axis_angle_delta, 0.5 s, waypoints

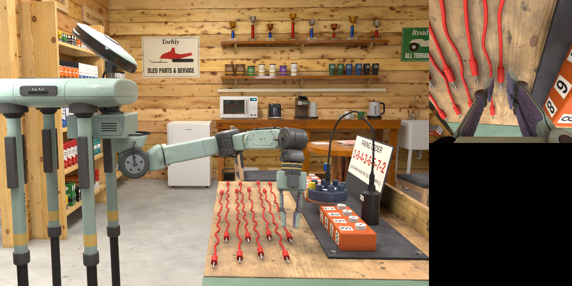R 753 -279 54, -5 -22 -97, 100 -3 -5, 24. Base. Camera 563 -1468 432, -3 99 -12, 100 3 0

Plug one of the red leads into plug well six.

position: 0.1 0.4 -3.0; rotation: 0.78 0.61 -0.08 0.7
base: 0.0 0.0 0.0
